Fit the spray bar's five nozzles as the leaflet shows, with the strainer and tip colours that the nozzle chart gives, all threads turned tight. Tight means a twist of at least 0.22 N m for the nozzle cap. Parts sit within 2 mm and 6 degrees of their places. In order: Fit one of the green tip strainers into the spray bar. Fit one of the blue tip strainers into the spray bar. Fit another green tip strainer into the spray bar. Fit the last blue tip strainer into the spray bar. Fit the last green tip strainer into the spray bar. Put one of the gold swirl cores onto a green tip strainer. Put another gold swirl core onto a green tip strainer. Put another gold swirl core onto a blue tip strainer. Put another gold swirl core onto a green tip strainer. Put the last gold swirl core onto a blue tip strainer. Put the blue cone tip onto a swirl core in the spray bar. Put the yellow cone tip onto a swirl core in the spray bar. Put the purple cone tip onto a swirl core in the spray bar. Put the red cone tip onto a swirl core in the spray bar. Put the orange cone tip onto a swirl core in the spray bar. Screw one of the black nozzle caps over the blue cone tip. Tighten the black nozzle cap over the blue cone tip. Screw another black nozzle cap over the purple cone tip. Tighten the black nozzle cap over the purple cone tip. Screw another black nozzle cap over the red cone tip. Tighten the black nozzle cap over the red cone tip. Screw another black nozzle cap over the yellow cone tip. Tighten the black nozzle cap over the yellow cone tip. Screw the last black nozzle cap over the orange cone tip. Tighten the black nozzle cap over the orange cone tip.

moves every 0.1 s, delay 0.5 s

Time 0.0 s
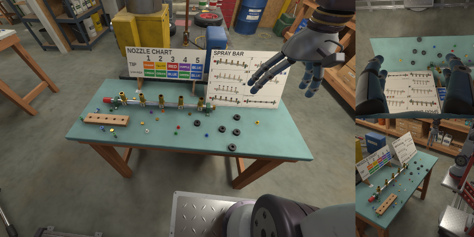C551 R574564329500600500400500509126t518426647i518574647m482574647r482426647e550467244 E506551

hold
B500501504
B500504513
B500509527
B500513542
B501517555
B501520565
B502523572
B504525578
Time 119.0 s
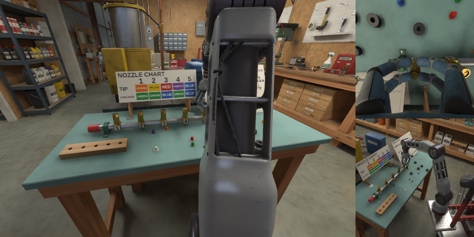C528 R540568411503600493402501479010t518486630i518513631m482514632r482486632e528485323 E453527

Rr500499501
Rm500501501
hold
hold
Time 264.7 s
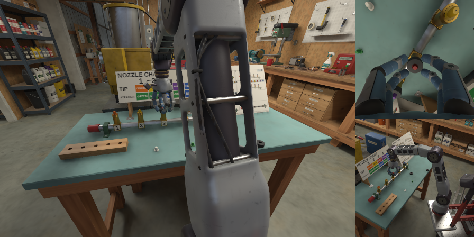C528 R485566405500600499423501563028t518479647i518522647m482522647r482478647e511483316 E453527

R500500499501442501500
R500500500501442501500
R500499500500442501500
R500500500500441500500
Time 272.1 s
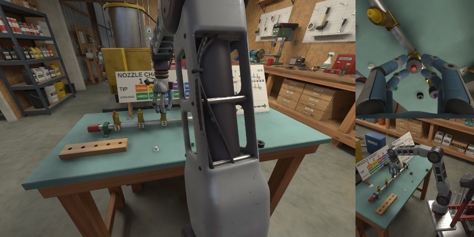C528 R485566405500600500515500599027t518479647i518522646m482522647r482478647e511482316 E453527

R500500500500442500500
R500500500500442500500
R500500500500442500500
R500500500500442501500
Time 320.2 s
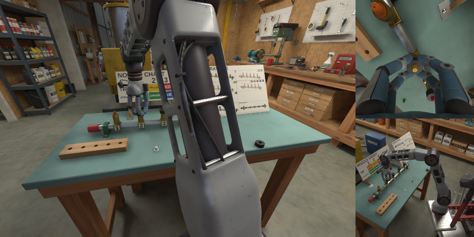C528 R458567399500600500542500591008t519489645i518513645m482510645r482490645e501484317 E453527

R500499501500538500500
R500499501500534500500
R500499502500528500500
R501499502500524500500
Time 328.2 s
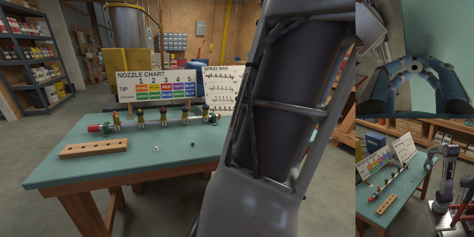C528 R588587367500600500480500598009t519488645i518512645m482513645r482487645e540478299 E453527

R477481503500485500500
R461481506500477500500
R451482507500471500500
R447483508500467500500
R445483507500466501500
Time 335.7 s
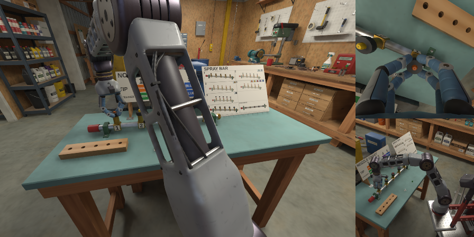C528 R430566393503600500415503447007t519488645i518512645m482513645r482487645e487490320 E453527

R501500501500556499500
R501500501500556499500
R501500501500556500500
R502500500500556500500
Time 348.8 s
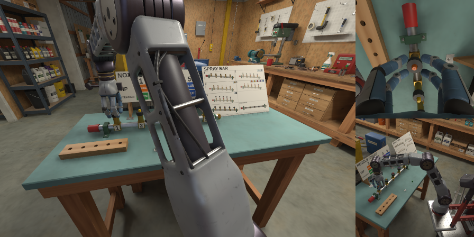C528 R430566393500600500468500595027t518478647i518521647m482522646r482478646e488489319 E453527

R500500500500442500500
R500500500500442500500
R500500500500442501500
R500500500500442501500
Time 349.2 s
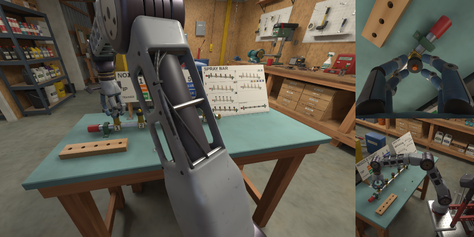C528 R431566393500600500409500542027t518478647i518521647m482522646r482478646e488489319 E453527

R500500500500442500500
R500500500500442500500
R500500500500442500500
R500500500500442501500
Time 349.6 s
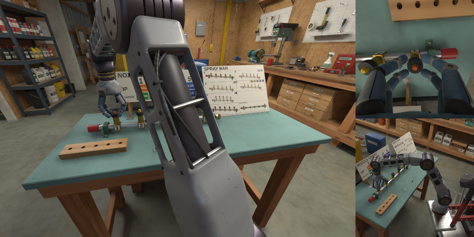C528 R430566393500600500404500473027t518478647i518521647m482522646r482478646e488489319 E453527

R500500500500442501500
R500500500500446500500
R500500500501464500500
hold
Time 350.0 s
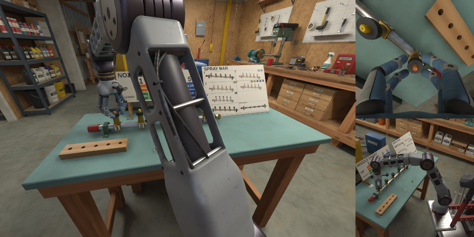C528 R430566393500600500462500407027t518478647i518521647m482522646r482478646e488489319 E453527

R500500500500497500500
R500500500
hold
R500499500500501500500t500504500i500497500m500497500r500503500
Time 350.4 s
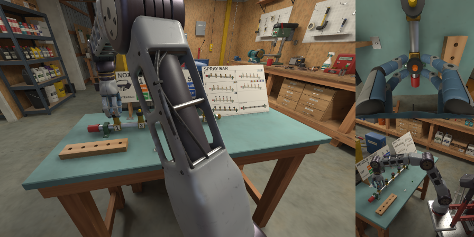C528 R430566393500600500536499407027t518478647i518521647m482522646r482478646e488489319 E453527

R500500500500502500500t500505500i500495500m500496500r500504500
R500500500500503500500t500505500
R500500500500503500500t500505500i500495500m500496500r500504500
R500500500500503500500t500504500i500495500m500496500r500504500
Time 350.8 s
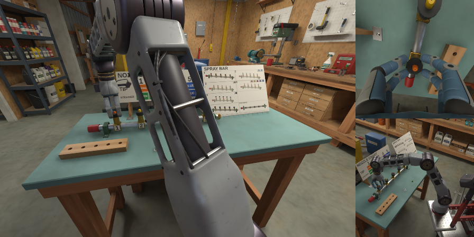C528 R430566393500600500542500409027t518478647i518521647m482522646r482478646e488489319 E453527

R500500500500503500500m500496500r500504500
R500500500500507500500t500502499i500497499m500498499r500502499
R500500500500514500500t500507497i500491496m500491497r500509497
R500501500500528500500t500512495i500484493m500484493r500515494
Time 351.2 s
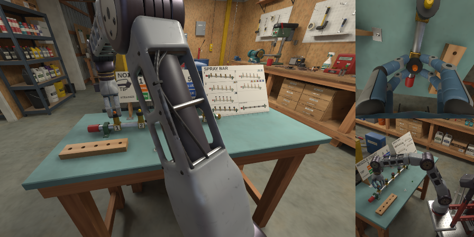C528 R430566393500600500540500408019t518483647i518518647m482519646r482481646e488489319 E453527

R500500500500543500500t500513494i500483492m500482492r500517492
R500500500500553500500r500516493
R500500500500557500500t500510495
R500499500500558499500
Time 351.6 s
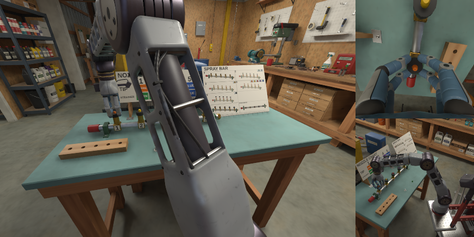C528 R430566393500600500535500406012t518485647i518514647m482516647r482484646e488489319 E453527

R500499500500558499500
R500499500500558500500
R500499500500558500500
R500499501500558500500
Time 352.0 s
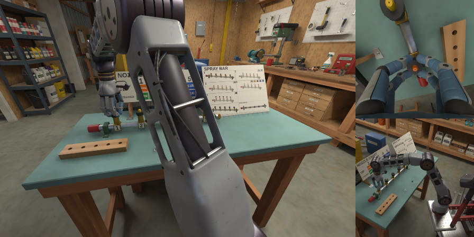C528 R430566393500600500473500404006t519489645i518511645m482514645r482487645e488489319 E453527

R500499501500558499500
R500499501500558500500
R500499501500558500500
R501499501500558500500
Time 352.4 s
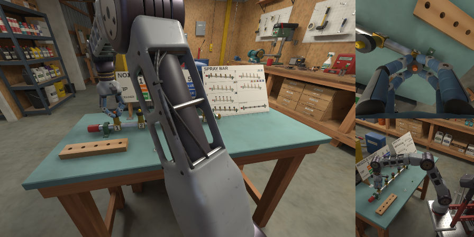C528 R430566393500600500412500452005t519489645i518511645m482514645r482487645e488489319 E453527

R501499501500558499500
R501499501500558500500
R501499500500557500500
R501499500500557500500
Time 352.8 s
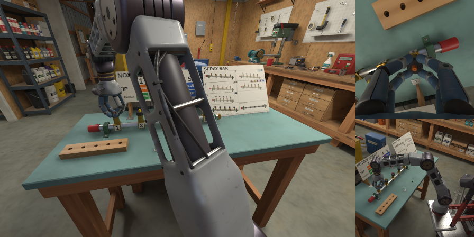C528 R430566393500600500405500530005t519489645i518511645m482514645r482487645e488489319 E453527

R501499500500558499500
R501499500500558499500
R501499500500558500500
R501499500500558500500
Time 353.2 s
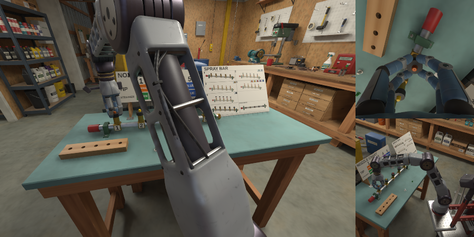C528 R430566393500600500446500584005t519489645i518511645m482513645r482487645e488489319 E453527

R501499500500558500500
R501499500499558499500
R501499500500558500500
R501499500500558500500
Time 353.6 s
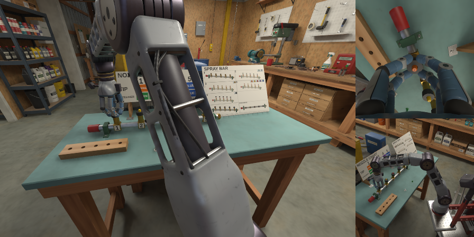C528 R430566393500600500532500595005t519489645i518511645m482513645r482487645e488489319 E453527

R501499499500558500500
R500499500499558499500
R500499500500558499500
R500499500500546499500
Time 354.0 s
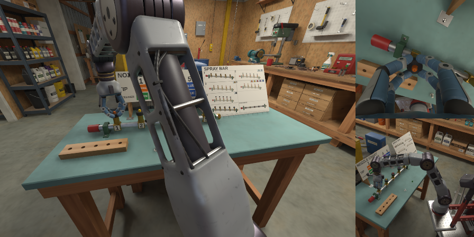C528 R430566393500600500586500551005t519489645i518511645m482513645r482487645e488489319 E453527

R500499500500524500500
R500499500500507500500
hold
R500499500500500500500
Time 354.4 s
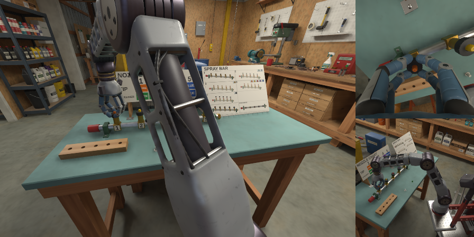C528 R430567393500600499593500464005t519489645i518510645m482513645r482487645e488489319 E453527

hold
R500499500500499500500t499505498i500491496m500490496r500510496
R500499500500498500500t499496501i500502500m500500499r500500499
R500499500500497500500t499490501i500510501m500507501r500492501
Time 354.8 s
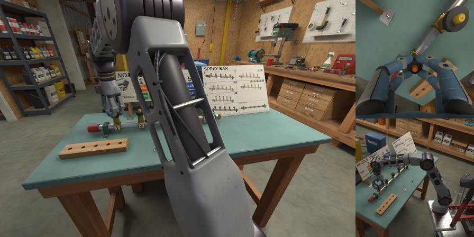C528 R430567393500600500578500437005t519489645i518510645m482513645r482487645e488489319 E453527

R500499500500496500500t499490501i500511501m500508501r500492501
R500500500500490500500t499490501i500511502m500508502r500492502
R500500500500482500500t500496501i500506501m500504501r500496501
R500501500500466500500t500499500i500501500
R500500500500452500500t500501500i500499500
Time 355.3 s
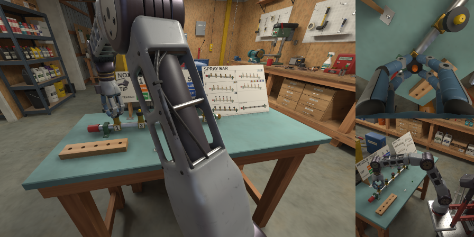C528 R430566393500600500579500439012t519486646i518513645m482515645r482485645e488489319 E453527

R500500500500444501500m500499500r500501500
R500500500500442501500t500501500
R500500500500441500500
R500500500500441500500
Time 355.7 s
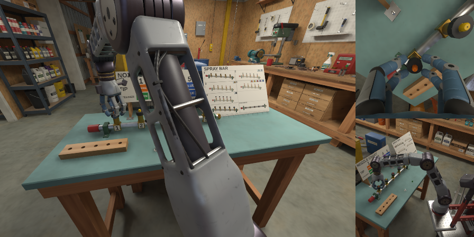C528 R430566393500600500589500454030t518477647i518523647m482522647r482478647e488489319 E453527

R500500500500442500500
R500500500500442501500
R500500500500442501500
R500500500500442501500
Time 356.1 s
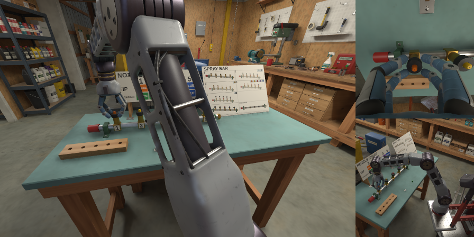C528 R430566393500600500592500538027t518478647i518522647m482521647r482479647e488489319 E453527

R500500500500442500500
R500500500500441500500
R500500500500441500500
R500500500500442500500
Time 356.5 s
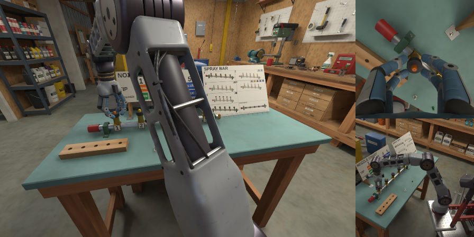C528 R430566393500600500536500593027t518478647i518522647m482521647r482479647e488489319 E453527

R500500500500442500500
R500500500500442501500
R500500500500442501500
R500500500500442500500
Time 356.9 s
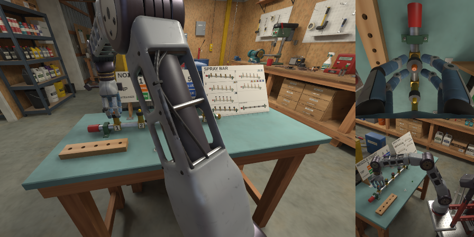C528 R430566393500600500457500590027t518478647i518522647m482521647r482479647e488489319 E453527

R500500500500441500500
R500500500500445500500
R500500500500464500500
R500500500500485500500
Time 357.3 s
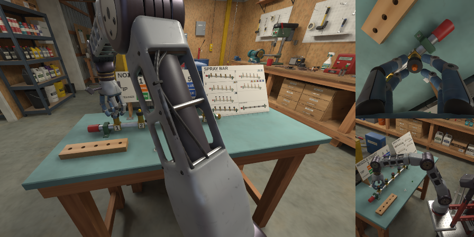C528 R430566393500600500405500532027t518478647i518522647m482521647r482479647e488489319 E453527

hold
hold
hold
hold
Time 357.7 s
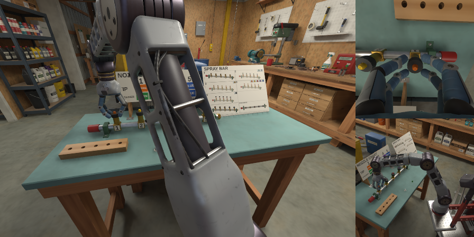C528 R430566393500600500406500466027t518478647i518522647m482521647r482479647e488489319 E453527

hold
R500501500
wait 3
R500500500500501500500t500502500i500498500m500498500r500502500
R500500500500502500500t500505500i500495500m500495500r500505500
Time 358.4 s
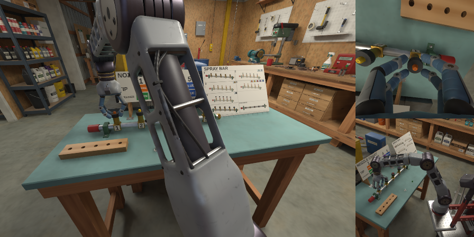C528 R430566393500600500408500461027t518478647i518522647m482521647r482479647e488489319 E453527

R500500500500503500500i500495500m500495500r500505500
R500500500500503500500t500505500i500495500m500495500r500505500
R500500500500503500500t500505500i500495500m500495500r500506500
R500500500500503500500t500505500i500495500m500495500r500505500
R500500500500503500500t501500500i500499500m500500499r500506500
R500500500500504500500t500505498i500492497m500492497r500507497
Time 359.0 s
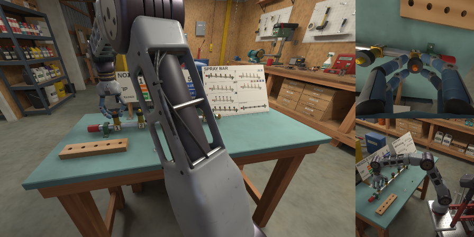C528 R430566393500600500407500462022t518481647i518519647m482519647r482481647e488489319 E453527

R500501500500510500500t500513494i500481491m500480491r500519491
R500501500500518500500t500520490i500471485m500471485r500527484
R500500500500533500500t500514493i500478489m500478489r500522488
R500499500500546500500i500479490m500480490r500521489
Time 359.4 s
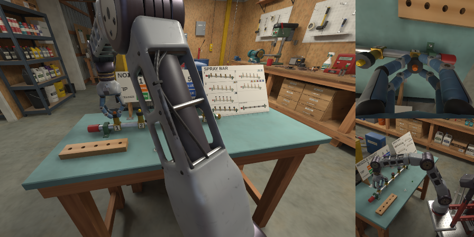C528 R430566393500600500406500466014t518485647i518516647m482515647r482486647e488489319 E453527

R500499500500554499500t499511495m500481491
R500499500500555499500t499513494i500478489m500479490r500522488
R500499500500555500500t499515493i500475487m500476488r500525486
R501499500500556500500t499517491i500473485m500474486r500528484
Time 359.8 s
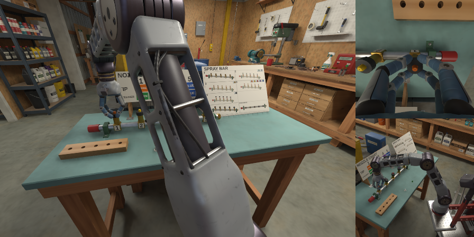C528 R430567393500600500401500484007t519489645i518512646m482511645r482489646e488489319 E453527

R501499500500556500500t499518491i500471484m500473485r500529483
R500499500500556499500
R500499500500555499500
R500498500500555500500
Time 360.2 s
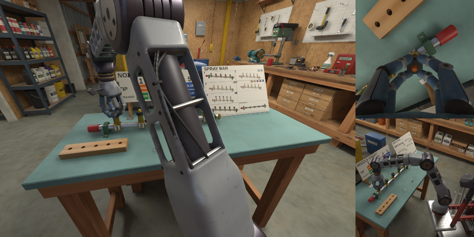C528 R430567393500600500416500554007t520490645i518512646m482511645r482489646e488489319 E453527

R500498500500556500500
R500498500500556500500
R500498500500556499500t498511495i501480490m501481491r501521490
R500498500500555500500i501479489m501480490r501522489
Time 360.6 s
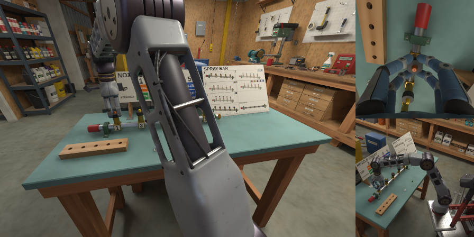C528 R430567393500600500478500597005t520490645i518512645m482510645r482489646e488489319 E453527

R500498500500550500500t498514493i501476488m501477488r501525487
R500499500500544500500t498517491i501473485m501474485r501528484
R500499500499538500500t498518490i501472484m501473484r501529483
R500499500499533500500i501472484r501529483
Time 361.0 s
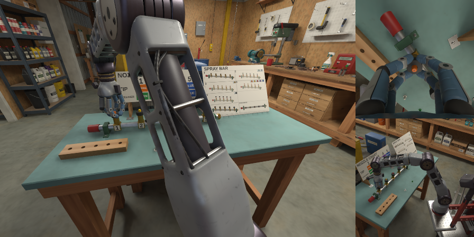C528 R430567393500600500552500586005t520490645i518511645m482510645r482489646e488489319 E453527

R500499500500528500500i501472484m501473484r501529483
R500499500500524500500
R500499500500519500500
R500499500500515500500
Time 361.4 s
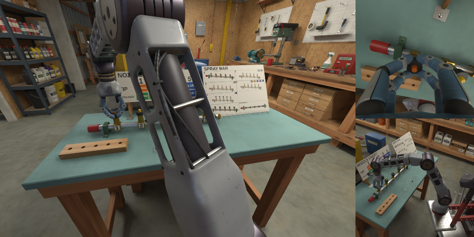C528 R430567393500600500593500537006t519490645i518511645m482511645r482489646e488489319 E453527

hold
hold
R500499500500504500500
hold
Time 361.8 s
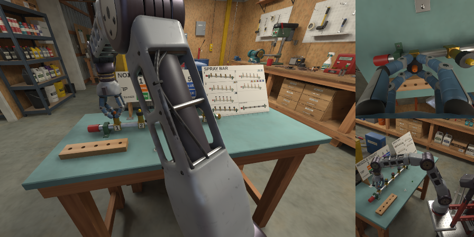C528 R430567393500600500600500503005t519490645i518511645m482511645r482489646e488489319 E453527

hold
R500498500t499509496i501485493m501485493r501516493
Rt500499500i500499500m500499500r500501500
Ri500501500m500501500r500499500
hold
Rt500500499i500501499m500500499r500499499
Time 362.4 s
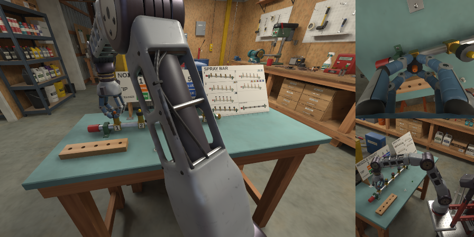C528 R430567393500600500600500496005t519490645i518511645m482511645r482489646e488489319 E453527

hold
Rt500496500i500505500m500504500r500494500
R500498501t499491500i500509500m500509500r500488500
Rt498489501i500510501m500510501r500487501
Rt499493501i500506501m500506501r500491500
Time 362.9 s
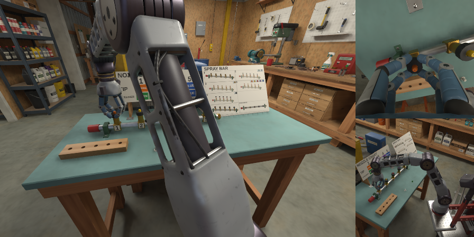C528 R430567393500600500600500494010t520487646i518513646m482514646r482488646e488489319 E453527

Rt499498501i500502501r500498501
R500495500t500497500i500503500m500504500r500498500
R501485500t500494500i500506500m500507500r500495500
R508475501500498500500t500490500i500510500m500510500r500491500
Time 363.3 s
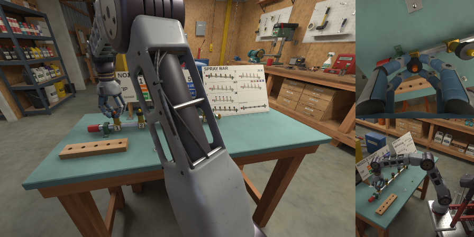C528 R430566393500600500600500493022t519481646i518519646m482519646r482481646e488489319 E453527

R522468504500495500500t500489500i500511500m500512500r500489500
R535466507500492500500t500491500i500509500m500510500r500491500
R544466509500491500500i500506500
R547469509499490500500m500503500
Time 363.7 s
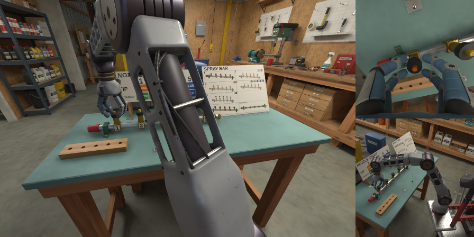C528 R430565393500600500600500493033t518475646i518525647m482524646r482475647e488489319 E453527

R548469510499490500500
R544472509500491500500
R538476508500492500500
R528482505500494499500
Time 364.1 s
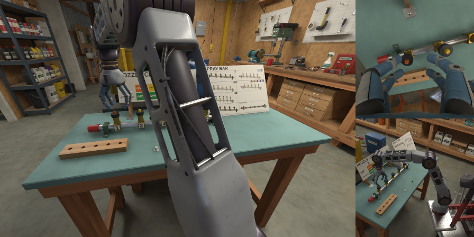C528 R440552395500600500600500500056t518463646i518536647m482536647r482464647e495486316 E453527

R518489504500496499500
R509494502
R504497501500499500500
hold
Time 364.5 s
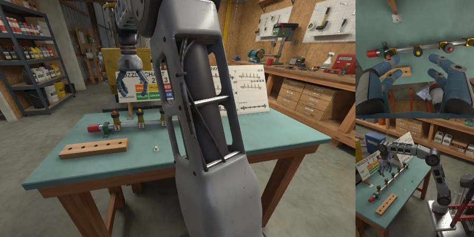C528 R457542398499600500599501512059t518462646i518537647m482538646r482463647e501483315 E453527

R501500500
hold
hold
hold
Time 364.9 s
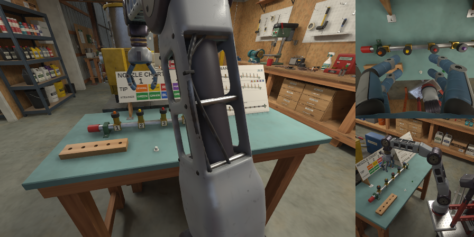C528 R465536400500600500598500518060t518462646i518538647m482538646r482462647e505483314 E453527

hold
hold
hold
hold
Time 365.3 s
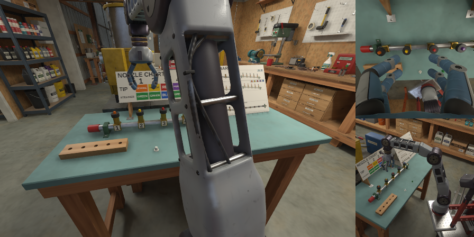C528 R466536400500600500598500519060t518462646i518538647m482538646r482462647e505483314 E453527

hold
hold
hold
hold
